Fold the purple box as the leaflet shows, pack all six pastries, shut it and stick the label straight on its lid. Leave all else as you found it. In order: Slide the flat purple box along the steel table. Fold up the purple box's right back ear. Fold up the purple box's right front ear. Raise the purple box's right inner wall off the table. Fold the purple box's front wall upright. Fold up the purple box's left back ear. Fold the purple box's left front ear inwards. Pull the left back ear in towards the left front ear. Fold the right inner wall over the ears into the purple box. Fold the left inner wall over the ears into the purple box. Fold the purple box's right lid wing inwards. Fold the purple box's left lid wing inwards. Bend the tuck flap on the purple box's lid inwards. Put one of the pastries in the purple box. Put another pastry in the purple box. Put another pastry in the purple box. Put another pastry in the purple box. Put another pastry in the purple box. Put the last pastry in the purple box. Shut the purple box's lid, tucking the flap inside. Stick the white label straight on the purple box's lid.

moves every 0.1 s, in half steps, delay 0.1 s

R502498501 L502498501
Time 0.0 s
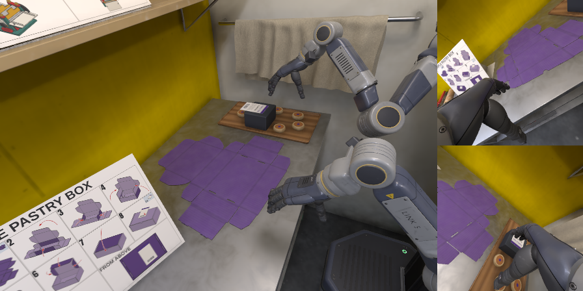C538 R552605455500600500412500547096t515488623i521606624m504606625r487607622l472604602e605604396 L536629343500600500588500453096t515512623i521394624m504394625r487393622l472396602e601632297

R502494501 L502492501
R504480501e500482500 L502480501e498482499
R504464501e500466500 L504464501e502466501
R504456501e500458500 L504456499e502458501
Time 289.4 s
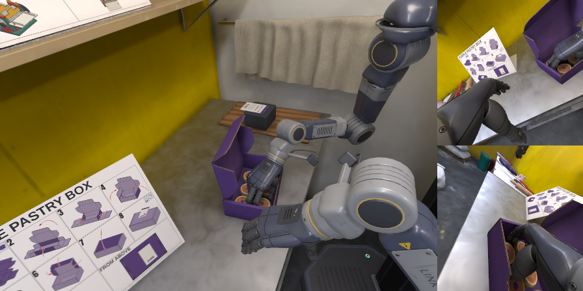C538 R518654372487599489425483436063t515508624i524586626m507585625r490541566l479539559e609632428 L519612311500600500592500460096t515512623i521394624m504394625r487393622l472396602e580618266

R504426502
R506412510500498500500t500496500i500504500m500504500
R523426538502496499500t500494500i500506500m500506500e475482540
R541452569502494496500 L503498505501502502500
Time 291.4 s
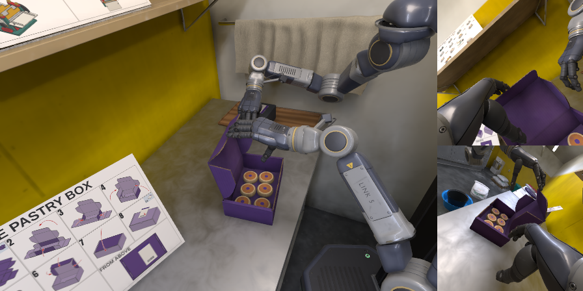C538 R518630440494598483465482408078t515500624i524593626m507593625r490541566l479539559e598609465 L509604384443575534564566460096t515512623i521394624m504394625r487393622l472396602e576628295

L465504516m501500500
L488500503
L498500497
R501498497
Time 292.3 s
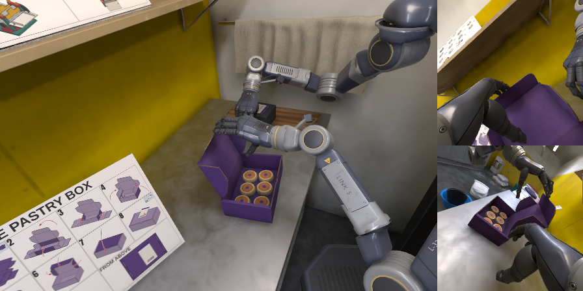C538 R517630440494598484465482408078t515500624i524593626m507593625r490541566l479539559e597609465 L501605390441572536562569463096t515512623i521394624m504393625r487393622l472396602e570626297

L501500497
Lm500502501
hold
Lm499502501
hold
Lm499503500
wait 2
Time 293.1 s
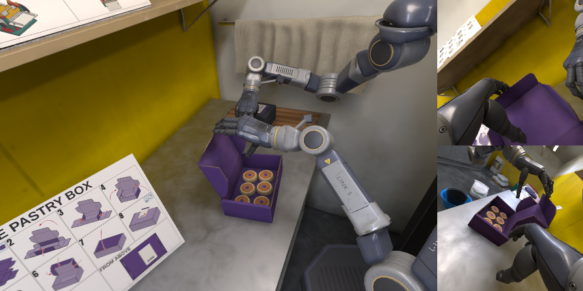C538 R517630440494598484465482408078t515500624i524593626m507593625r490541566l479539559e597609465 L501605390441572536562569463096t515512623i521394624m504393625r487393622l472396602e570626297

hold
hold
Lm499502501
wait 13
Lm500503500
hold
hold
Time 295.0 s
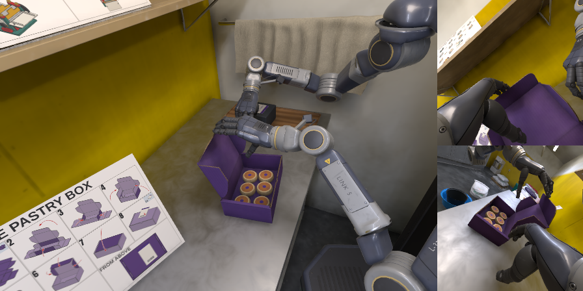C538 R517630440494598484465482408078t515500624i524593626m507593625r490541566l479539559e597609465 L501605390441572536562569463096t515512623i521394624m504393625r487393622l472396602e570626297

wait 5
Lm499501501
hold
hold
L502490496
L503480498
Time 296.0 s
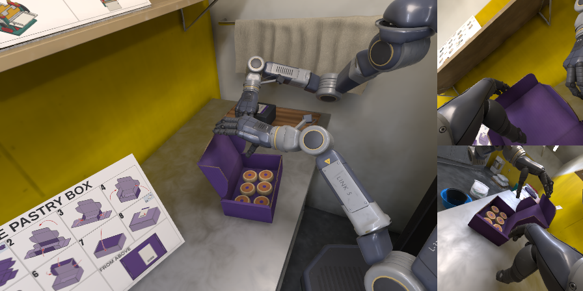C538 R517630440494598484465482408078t515500624i524593626m507593625r490541566l479539559e597609465 L501605390441572536562569463096t515512623i521394624m504394626r487393622l472396602e570626297

L497478499
L488482503
L478488506m501499499
L475494508e470484501
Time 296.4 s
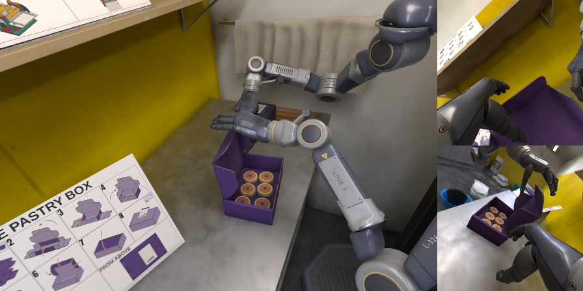C538 R517630440494598484465482408078t515500624i524593626m507593625r490541566l479539559e597609465 L499601390441572536562569463096t515512623i521394624m503395626r487393622l472396602e566624298

L483498503e481488500
Lm500499500e495496499
hold
L503498498
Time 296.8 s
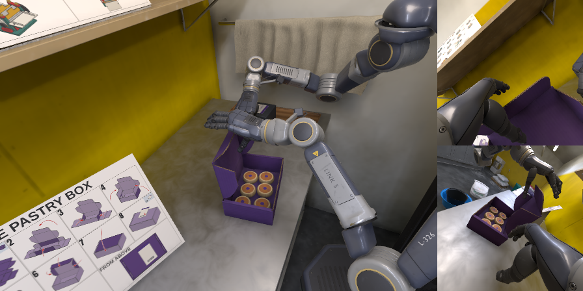C538 R516630440494598484465482408078t515500624i524593626m507593625r490541566l479539559e597609465 L495601391441572536562569463096t515512623i521394624m504394625r487393622l472396602e562622298

hold
hold
hold
L503498498
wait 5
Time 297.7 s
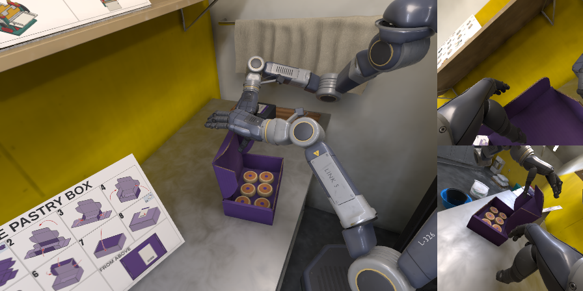C538 R517630440494598484465482408078t515500624i524593626m507593625r490541566l479539559e597609465 L496600392441572536562569463096t515512623i521394624m504394625r487393622l472396602e562622298

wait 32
Le484488489
Le465472477
L501496497e456462470
Le454456469
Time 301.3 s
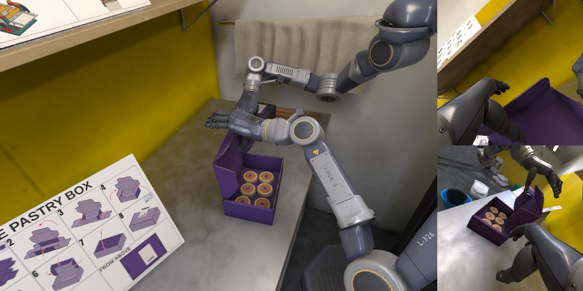C538 R517630440494598484465482408078t515500624i524593626m507593625r490541566l479539559e597609465 L496600392441572536562569463096t515512623i521394624m504394625r487393622l472396602e559619296

Le455452471
Le456448473
L503500498e462452479
L502500496e479472489
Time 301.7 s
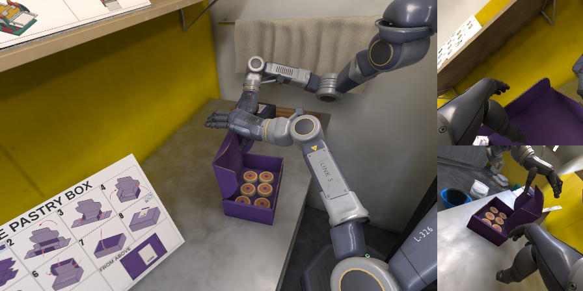C538 R517630440494598484465482408078t515500624i524593626m507593625r490541566l479539559e597609465 L496600392441572536562569463096t515512623i521394624m504394625r487393622l472396602e549609289

Le493490497
hold
hold
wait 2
L503526498501500502500
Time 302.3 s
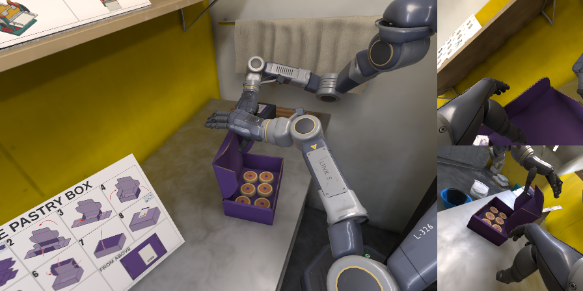C538 R517630440494598484465482408078t515500624i524593626m507593625r490541566l479539559e597609465 L496600392441572536562569463096t515512623i521394624m504394625r487393622l472396602e547605288

L504552500502500503500
L506562499503500505500e536536495
L505560497
L507548496501500502500
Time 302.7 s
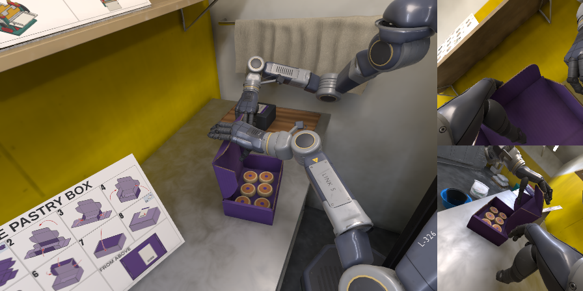C538 R517630440494598484465482408078t515500624i524593626m507593625r490541566l479539559e597609465 L496610392439570537560571464096t515512623i521394624m504394625r487393622l472396602e552611287

L511536496
L521526492
L530518487
L542516484e530516484
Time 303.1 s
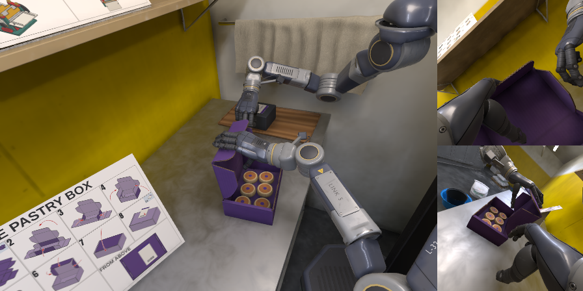C538 R517630440494598484465482408078t515500624i524593626m507593625r490541566l479539559e597609465 L499618391438569537559572464096t515512623i521390622m504394625r487393622l472396602e559617286

L550518482i500507503e534516482
L553520480i500510504e536518483
L553522480498498497500i501512505e535516484
L551524484495496491500i501514505e530512491
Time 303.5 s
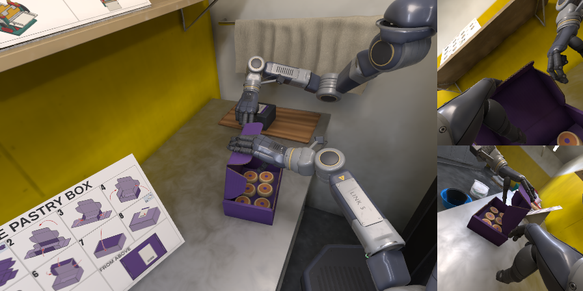C538 R517630440494598484465482408078t515500624i524593626m507593625r490541566l479539559e597609465 L509619387438568538559573465096t515512623i521386621m504394625r487393622l472396602e567621282

R500498500 L547526486492492486500i500516506e523512503
L542524489489488481500i500516506
L536512490487488475500i500512504
L532502495485488472500i500507502
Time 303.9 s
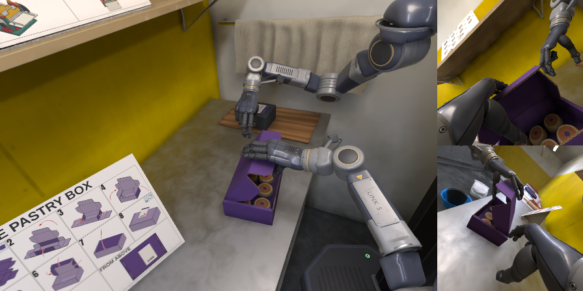C538 R516630440494598484465482408078t515500624i524593626m507593625r490541566l479539559e597609465 L520624384443576530568565466096t515512623i521399626m504394625r487393622l472396602e573624282

R499498494 L528498497484486470500i500503501
R479504477 L527498498485486467500i499500500e474502562
R455510459500498500500 L524496497485488467500i500498499e455488557
R437512445502496499500 L517496497486490469500i500497499e451482550
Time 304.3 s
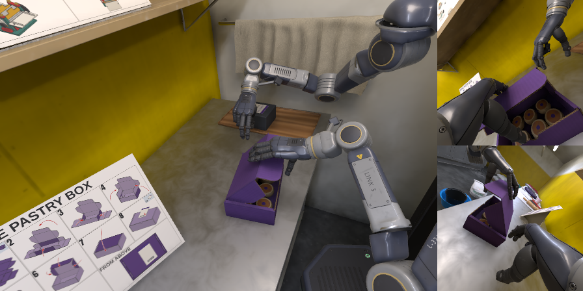C538 R513631437494598483465482408078t515500624i524593626m507593625r490541566l479539559e595609464 L527624383461590516585543468096t515512623i521401626m504394625r487393622l472396602e571626295

R429516435500496500500 L511498496488494468500i500496499
R438522428 L507498496487498466500i500495498
R453530421501498502500e456500473 L505498497487500466500i500495498
R466538416e465504472 L503498498488500465500
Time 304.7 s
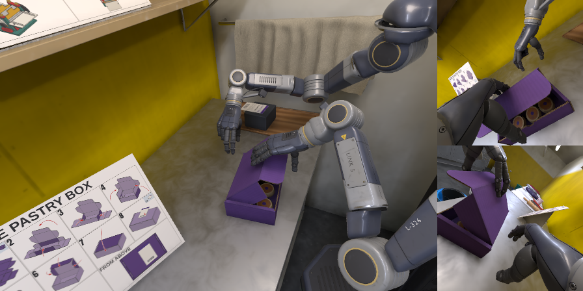C538 R500635424495598483468482407078t515500624i524593626m507593625r490541566l479539559e582606460 L529624382481598507593520468096t515512623i521397625m504394625r487393622l472396602e561622305

R473540416 L502498499488500465500i501497499
R480534428 L499498498488500465500
R487526447 L497500499489500467500i501496499
R495512473 L498500501493500481500
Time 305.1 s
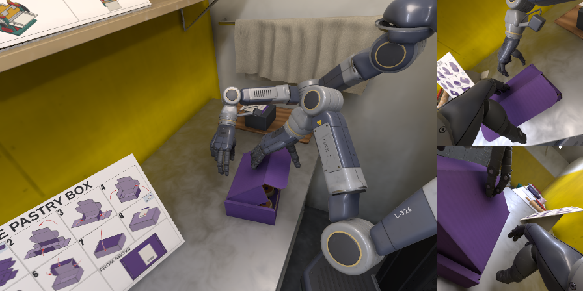C538 R492644406495599484468483407078t515500624i524593626m507593625r490541566l479539559e575608454 L530623382511599497594489468096t515512623i521395624m504393625r487393622l472396602e554616312

R501502490
R503498498 L503500498499500498500i499500500
Li500501500
hold
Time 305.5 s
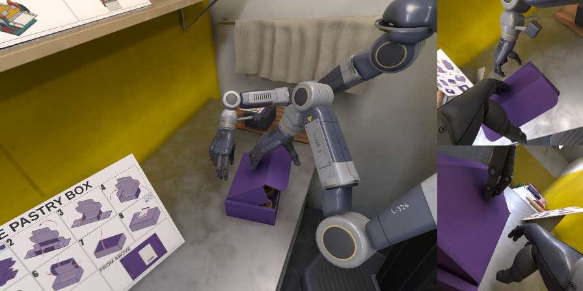C538 R492645404495599484468483407078t515500624i524593626m507593625r490541566l479539559e574609452 L530623382516598494593483468096t515512623i521392623m504392625r487393622l472396602e552614314

Lm500502501
Li500501501e482486485
Lm500502501e466470474
Le462464471
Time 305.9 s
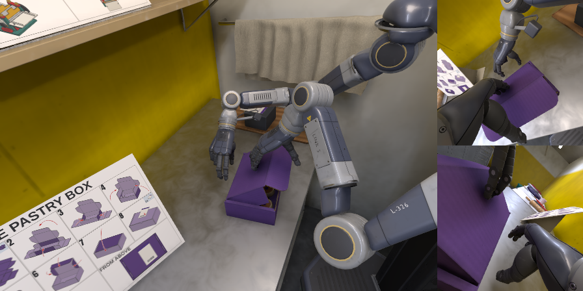C538 R492645404495599484468483407078t515500624i524593626m507593625r490541566l479539559e574609452 L530623382516598494593483468096t515512623i521393624m504393625r487393622l472396602e551613313

Le465462472
Lm501502500e470464476
hold
hold
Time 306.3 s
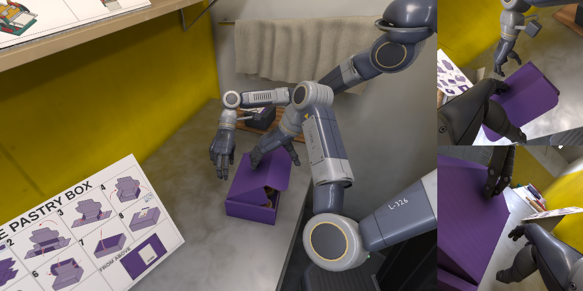C538 R492645404495599484468483407078t515500624i524593626m507593625r490541566l479539559e574609452 L530623382516599494593483468096t515512623i521394624m504393625r487393622l472396602e543605307

hold
hold
R513506495 L500502500501500502500t500496501i500504501m500504500r500501500l500501501
R523512491 L497504502503500505500t500484501i500514501m500511500r500510500l500507504
R527514491 L497504502504500507500t500483501i500516501m500513500r500512500l500508504
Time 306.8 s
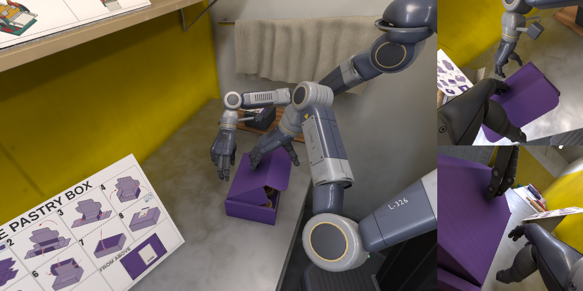C538 R494646403495598484468483407078t515500624i524593626m507593625r490541566l479539559e575610452 L529624383515599495593484468096t515511623i521396625m504395625r487394622l472397603e543604307

R527514491 L497504502501500506500t500486500i500514500m500513500r500511500l500508504
R518508494 L496504500501500506500t500494500i500506500m500506500r500510500l500509504
L496504500502500508500t500493500i500507500m500508500l500508503
L497506499504500511500t500496500i500502500m500500501r500508500l501508502
